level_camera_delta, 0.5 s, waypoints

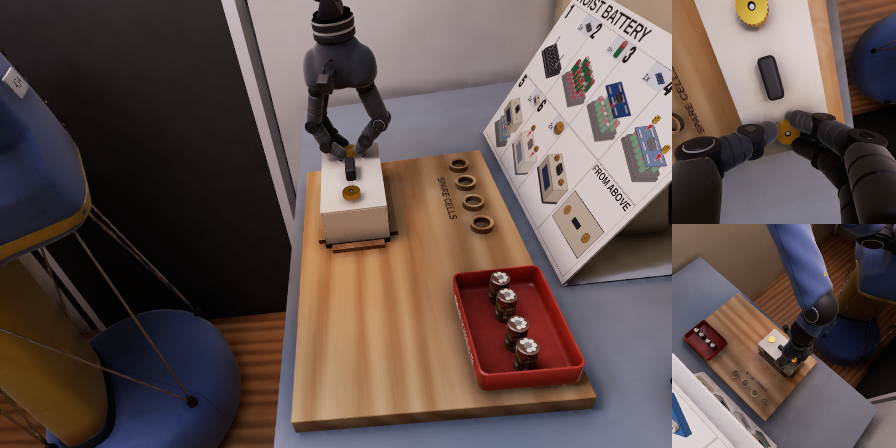R -34 397 673, 0 100 0, -95 0 31, 11, tips 0 -17 174, 15 14 176, -15 19 177. Base. Camera 515, -9 64 76, 99 15 0

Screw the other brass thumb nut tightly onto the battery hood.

R499502499500576499489t500515495i500495499m500483495 B500500500
